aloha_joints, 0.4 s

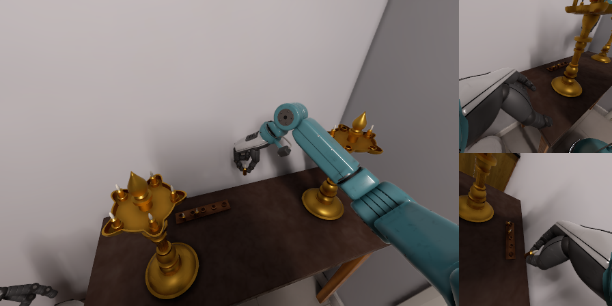R joints 54 33 -29 86 66 -82 -27, 566 -215 231, 0 0 -100, 59 81 0, 1, tips 15 35 124, 16 57 125, 7 45 64. L joints -16 53 13 107 101 -59 -9, 362 315 149, -18 -65 -74, -96 26 0, 48, tips 15 -4 125, 15 -90 126, 6 -44 74. Torso joints 324. Base. Head -18 38. Camera 145 -26 652, 75 -24 -62, -31 -95 0
[-0.273, 0.925, 0.228, 1.868, 1.760, -1.023, -0.161, 0.50, 0.015, -0.004, 0.125, 0.015, -0.090, 0.126, 0.006, -0.044, 0.074, 0.938, 0.576, -0.498, 1.500, 1.155, -1.437, -0.477, 0.01, 0.015, 0.035, 0.124, 0.016, 0.057, 0.125, 0.007, 0.045, 0.064, 0.324, 0.000, 0.000, 0.000, -0.313, 0.663]

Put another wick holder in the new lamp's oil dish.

[-0.273, 0.926, 0.228, 1.869, 1.760, -1.023, -0.160, 0.50, 0.015, -0.004, 0.125, 0.015, -0.090, 0.126, 0.006, -0.044, 0.074, 0.978, 0.739, -0.379, 1.581, 1.284, -1.577, -0.439, 0.00, 0.016, 0.046, 0.120, 0.018, 0.047, 0.122, 0.007, 0.045, 0.064, 0.324, 0.000, 0.000, 0.000, -0.312, 0.663]
